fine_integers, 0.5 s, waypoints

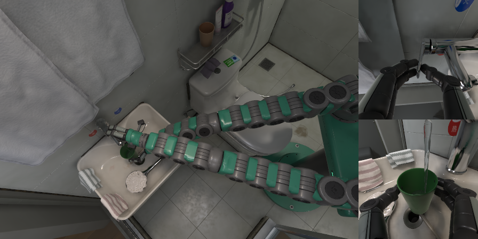R 1086 39 852, 90 27 -34, 28 -96 0, 63, tips 0 -41 145, 12 40 147, -12 38 147. L 1116 7 1049, 97 -23 -7, -6 8 -100, 4, tips 0 13 145, 12 -8 146, -12 -8 146. Camera 741 279 1870, 10 -37 -92, -99 -5 -9
108607,3930,85183,-24234,-3523,-16956,6332,0,-4142,14520,1151,4041,14656,-1152,3759,14664,111593,655,104920,-10819,14654,-12974,383,0,1295,14495,1151,-763,14594,-1151,-832,14637

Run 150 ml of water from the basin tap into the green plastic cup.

108604,3937,85238,-24231,-3524,-16961,4872,0,-1819,14049,1152,2062,14359,-1152,1888,14294,111593,652,104921,-10815,14642,-12984,0,0,222,14045,1151,-137,14315,-1151,-141,14353
